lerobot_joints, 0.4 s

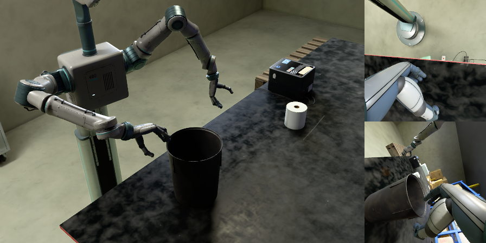R joints 119 33 53 76 14 -55 -95, 634 -26 1107, 39 37 -84, -24 93 29, 61, tips 15 9 122, 21 86 123, 4 86 122, -12 86 119, -28 88 105. L joints 146 26 -62 117 -115 38 -81, 281 606 910, 55 57 -61, 22 61 77, 77, tips 15 -2 122, 21 -94 122, 4 -94 123, -13 -94 119, -28 -93 103. Torso joints 840. Camera 1650 -589 1990, -69 46 -56, 58 81 -5
{"right_j1.pos": 119.3, "right_j2.pos": 32.9, "right_j3.pos": 52.6, "right_j4.pos": 75.9, "right_j5.pos": 14.0, "right_j6.pos": -54.7, "right_j7.pos": -95.2, "right_grip.pos": 66, "right_thumb_x.pos": 15.1, "right_thumb_y.pos": 9.1, "right_thumb_z.pos": 121.7, "right_index_x.pos": 20.6, "right_index_y.pos": 85.6, "right_index_z.pos": 122.5, "right_middle_x.pos": 3.7, "right_middle_y.pos": 85.6, "right_middle_z.pos": 122.4, "right_ring_x.pos": -12.4, "right_ring_y.pos": 86.2, "right_ring_z.pos": 119.4, "right_little_x.pos": -28.1, "right_little_y.pos": 87.6, "right_little_z.pos": 104.8, "left_j1.pos": 145.9, "left_j2.pos": 26.4, "left_j3.pos": -61.7, "left_j4.pos": 116.8, "left_j5.pos": -115.3, "left_j6.pos": 37.9, "left_j7.pos": -81.4, "left_grip.pos": 83, "left_thumb_x.pos": 14.9, "left_thumb_y.pos": -1.8, "left_thumb_z.pos": 121.8, "left_index_x.pos": 21.0, "left_index_y.pos": -93.7, "left_index_z.pos": 121.6, "left_middle_x.pos": 4.2, "left_middle_y.pos": -93.7, "left_middle_z.pos": 122.5, "left_ring_x.pos": -12.7, "left_ring_y.pos": -94.3, "left_ring_z.pos": 119.4, "left_little_x.pos": -27.9, "left_little_y.pos": -93.4, "left_little_z.pos": 102.6, "t1.pos": 839.6}

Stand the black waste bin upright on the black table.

{"right_j1.pos": 120.7, "right_j2.pos": 34.9, "right_j3.pos": 52.2, "right_j4.pos": 75.5, "right_j5.pos": 14.4, "right_j6.pos": -58.1, "right_j7.pos": -93.7, "right_grip.pos": 67, "right_thumb_x.pos": 15.5, "right_thumb_y.pos": 8.8, "right_thumb_z.pos": 121.7, "right_index_x.pos": 20.5, "right_index_y.pos": 85.7, "right_index_z.pos": 122.5, "right_middle_x.pos": 4.1, "right_middle_y.pos": 86.7, "right_middle_z.pos": 122.1, "right_ring_x.pos": -12.3, "right_ring_y.pos": 86.3, "right_ring_z.pos": 119.4, "right_little_x.pos": -28.1, "right_little_y.pos": 87.7, "right_little_z.pos": 104.6, "left_j1.pos": 145.9, "left_j2.pos": 26.4, "left_j3.pos": -61.6, "left_j4.pos": 116.8, "left_j5.pos": -115.2, "left_j6.pos": 37.9, "left_j7.pos": -81.4, "left_grip.pos": 83, "left_thumb_x.pos": 14.9, "left_thumb_y.pos": -1.7, "left_thumb_z.pos": 121.8, "left_index_x.pos": 21.0, "left_index_y.pos": -94.0, "left_index_z.pos": 121.8, "left_middle_x.pos": 4.2, "left_middle_y.pos": -93.6, "left_middle_z.pos": 122.6, "left_ring_x.pos": -12.8, "left_ring_y.pos": -93.9, "left_ring_z.pos": 119.0, "left_little_x.pos": -27.9, "left_little_y.pos": -93.7, "left_little_z.pos": 102.8, "t1.pos": 839.6}
